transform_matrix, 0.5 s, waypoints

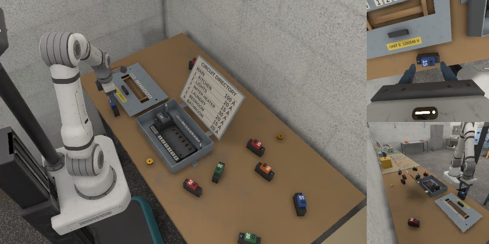R 225 368 947, 0 0 -100, 9 -100 0, 64. Base. Camera 185 -679 2019, 22 57 -79, 93 -38 -2
matrix: 0.996 0.085 0.001 0.225 0.085 -0.996 0.003 0.368 0.001 -0.003 -1.000 0.947; gripper: 0.064
base: 0.000 0.000 0.000

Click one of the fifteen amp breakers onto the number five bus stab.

matrix: 0.996 0.086 0.001 0.224 0.086 -0.996 0.004 0.368 0.001 -0.004 -1.000 0.910; gripper: 0.028
